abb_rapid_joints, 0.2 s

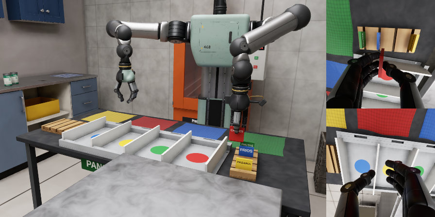R joints 109 80 -114 119 -83 0 40, 398 -422 191, -1 0 -100, 2 100 0, 24, tips 0 -22 145, 23 20 147, 0 20 146, -23 20 147. L joints 100 16 -121 82 -66 17 -33, 562 109 137, -9 2 -100, 98 -16 -9, 1, tips 0 11 144, 23 -8 146, 0 -8 146, -23 -8 146. Torso joints 814. Base. Camera 1557 54 460, -94 -23 -25, -24 97 1
T_ROB_R: MoveAbsJ [108.7,79.7,-114.4,119.4,-83.2,0.2,39.9], vmax, fine, tool0;
T_ROB_R: g_MoveTo 23.8;
T_ROB_R: Set_thumb [0.0,-21.7,144.7];
T_ROB_R: Set_index [23.0,19.8,146.6];
T_ROB_R: Set_middle [0.0,19.8,146.1];
T_ROB_R: Set_ring [-23.0,20.2,146.9];
T_ROB_L: MoveAbsJ [99.6,15.6,-120.8,81.6,-66.0,17.2,-33.1], vmax, fine, tool0;
T_ROB_L: g_MoveTo 1.5;
T_ROB_L: Set_thumb [0.0,11.1,143.7];
T_ROB_L: Set_index [23.0,-8.1,146.2];
T_ROB_L: Set_middle [0.0,-8.1,146.2];
T_ROB_L: Set_ring [-23.0,-8.0,146.2];
Set_torso [814.2];
Set_base [0.0,0.0,0.0];

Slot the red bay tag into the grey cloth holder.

T_ROB_R: MoveAbsJ [108.7,79.6,-114.4,119.4,-83.2,0.2,40.0], vmax, fine, tool0;
T_ROB_R: g_MoveTo 23.9;
T_ROB_R: Set_thumb [0.0,-21.9,144.7];
T_ROB_R: Set_index [23.0,19.7,146.7];
T_ROB_R: Set_middle [0.0,20.1,146.1];
T_ROB_R: Set_ring [-23.0,20.1,146.9];
T_ROB_L: MoveAbsJ [99.2,15.4,-118.3,88.4,-66.6,14.0,-27.2], vmax, fine, tool0;
T_ROB_L: g_MoveTo 0.0;
T_ROB_L: Set_thumb [0.0,-18.2,124.7];
T_ROB_L: Set_index [23.0,8.2,137.9];
T_ROB_L: Set_middle [0.0,8.3,137.8];
T_ROB_L: Set_ring [-23.0,8.3,137.8];
Set_base [0.0,0.1,0.0];
